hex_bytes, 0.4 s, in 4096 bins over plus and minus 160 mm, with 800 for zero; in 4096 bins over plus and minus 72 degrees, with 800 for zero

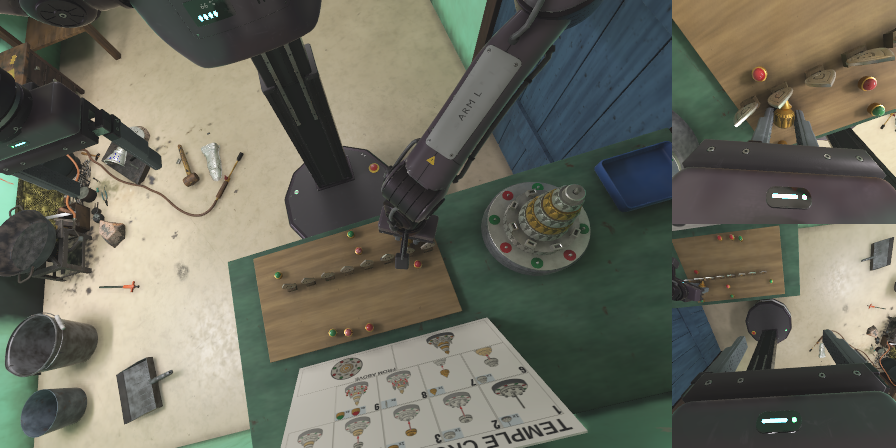R -359 322 197, 0 100 0, -97 0 -24, 110. L 21 749 212, 0 100 1, -96 0 27, 30. Base. Camera 778, -18 93 32, 98 19 0

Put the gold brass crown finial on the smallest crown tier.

8008008008008008000008067FE7AF7FC80C800FFF800800800
